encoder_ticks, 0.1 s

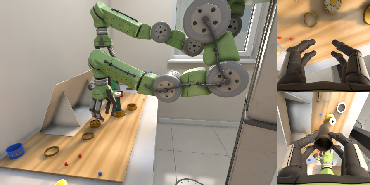R joints -32 61 39 15 65 -154 -120, 593 117 1129, 0 0 -100, -80 -59 0, 25, tips 19 -21 146, 18 20 146, -18 22 146, -18 -23 146. L joints 10 -25 87 49 123 144 -158, 468 265 925, 0 0 -100, -2 -100 0, 43, tips 19 30 146, 18 -30 147, -18 -30 147, -18 30 146. Torso joints 715. Base. Camera -22 684 1260, 54 -77 -34, -82 -57 -2
1690,2747,2488,2218,2788,300,682,25,19,-21,146,18,20,146,-18,22,146,-18,-23,146,2160,1763,3038,2606,3444,3691,247,43,19,30,146,18,-30,147,-18,-30,147,-18,30,146,715,0,0,2048

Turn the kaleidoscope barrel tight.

1690,2751,2482,2219,2787,302,680,10,18,-1,137,20,-10,133,-16,-9,132,-16,9,132,2160,1766,3035,2604,3444,3690,248,44,19,30,146,18,-30,147,-18,-30,146,-18,30,146,715,-17,49,1975
